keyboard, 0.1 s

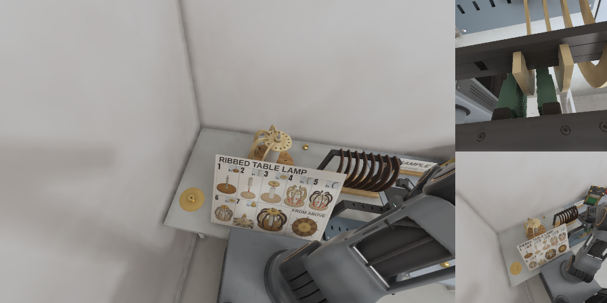R 512 560 148, -5 96 -26, 98 0 -19, 14. Base. Camera 737, 0 79 62, 100 0 0

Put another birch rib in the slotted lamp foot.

> x13
